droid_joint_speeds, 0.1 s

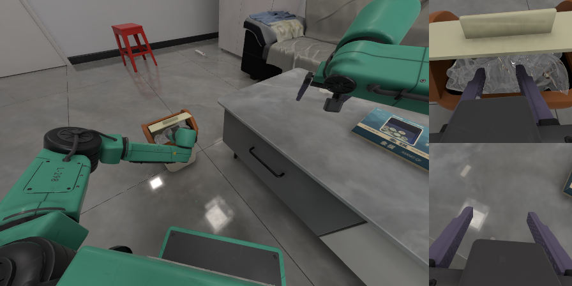R joints 140 47 -123 113 87 -77 80, 552 -218 587, 55 -20 -81, -34 -94 0, 80. L joints 82 43 -120 93 25 -78 124, 596 313 315, 57 59 -57, 72 -69 0, 45. Torso joints 195. Camera 130 14 824, 65 12 -75, 17 -98 0

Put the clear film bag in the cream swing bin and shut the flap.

[0.00, 0.00, 0.00, 0.00, 0.00, 0.00, 0.00, 0.00, 0.27, 0.27, 0.38, 0.65, 0.74, -0.29, -0.39, 0.48, 0.000]
